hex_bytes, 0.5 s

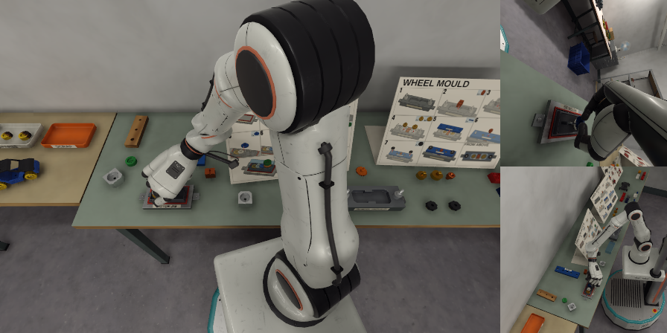R -264 684 368, -47 84 27, -49 0 -87, 0, tips 24 51 155, 26 79 157, 9 64 89, -14 60 80, -31 59 73. Camera 1523, 0 83 55, 100 0 0

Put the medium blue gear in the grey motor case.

8087EC807800800800FFF800800800800800800800800800800800800800800800
